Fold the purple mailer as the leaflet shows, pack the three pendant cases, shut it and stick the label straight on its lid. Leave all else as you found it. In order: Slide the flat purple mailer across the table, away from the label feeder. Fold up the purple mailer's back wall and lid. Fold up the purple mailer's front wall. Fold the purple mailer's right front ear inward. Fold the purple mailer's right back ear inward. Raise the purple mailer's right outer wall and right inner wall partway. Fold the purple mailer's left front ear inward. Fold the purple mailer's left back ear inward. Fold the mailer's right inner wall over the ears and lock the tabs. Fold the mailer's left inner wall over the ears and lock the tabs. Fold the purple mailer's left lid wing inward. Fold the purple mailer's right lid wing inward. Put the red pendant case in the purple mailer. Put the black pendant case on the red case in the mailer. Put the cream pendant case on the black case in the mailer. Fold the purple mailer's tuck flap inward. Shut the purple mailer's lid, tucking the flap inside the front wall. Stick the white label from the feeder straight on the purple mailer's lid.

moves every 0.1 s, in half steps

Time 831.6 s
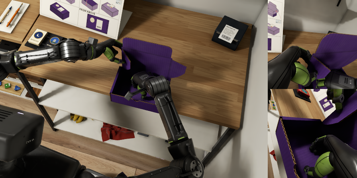C561 R512763391500600500460500592046t515516624i524578625m506577625r490540566l478540559e547732301 L498729409574562474469497405014t515464621i523435624m506435623r490460561l479460555e379716389

L508500503t501490497i499507499m500507499r500500497l500500498
L508500503t501490497i499507499r500499497l500499498
Ri499497500 L506500502t501490497i499507499m500506499l500499498
L506498502t501490497i500506499m500505499
L504498504t501494499i500504500r500499499l500499499
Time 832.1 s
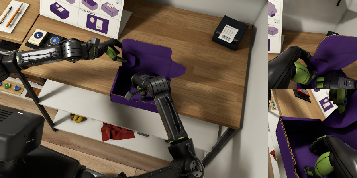C561 R512763391500600500460500592046t515516624i524577625m506577625r490540566l478540559e547732301 L500729409574562474469497405003t515458621i522441623m506440622r490459557l479459552e381715390

Lt500497500i500502500m500502501l500499499
Rt505514499 L504498502t501495498i500503499m500502500r499499499
L504500502t501492497i500504499m500503499r499499499
L504500502t502489496m500504498
Ri500498500 Lt502490496r500499499
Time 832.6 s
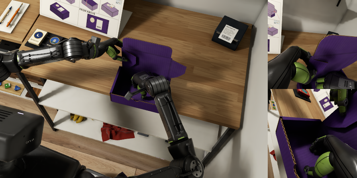C561 R512763391501600500460500592045t515516624i523577625m506577625r490540566l478540559e547732301 L500729410574562474469497405002t515459621i523441624m506441623r490458556l478458551e381715390

Lt502488496i499507498m499506498
Lt502490497
L502500502t501491497i499506498m500505499
L500500502t501494498i499503499m500503499
Ri501498500 Lt500498499i500501500m500501500
L498502500t500500499i500499500m500499500
L494502498t500502500i500497500m500497500
L494502498t500499500i500499500m500499500
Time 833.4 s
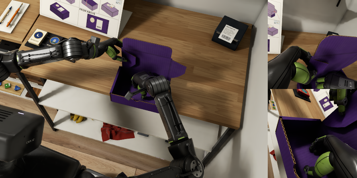C561 R512763391501600500460500592045t516517625i524577625m506577625r490540566l478540559e547732301 L500729410574562473469497405006t514461622i523440624m506440624r490457556l478458551e381715390

L494502500t500501500i500498500m500498499
L492502499t500508500i500494500m500494500r500501501l500501501
Ri499498500 L488502501t500513501i500491500m500491500r500501502
L488500501t501515501i501491500m500491501r500502506l501502505
L488500501t501515501m500495501r500501505l501501504
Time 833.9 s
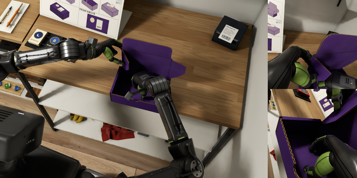C561 R512763391501600500460500592044t515517625i524576625m506577625r490540566l478540559e547732301 L498730409574562474469497405028t514473623i523430625m506430624r490459558l478460553e378716389

Ri499499500 L488500501500502500500t502515501i500496501m500496501
L486500501t501511501r500500502l500500502
Rt504513498 L482500503t500504500i500496500m500495500r500500502
Ri500499500 L469504510500502500500t500498500i500497500r500500502l500500502
L457504517502506502500t500496500r500500502
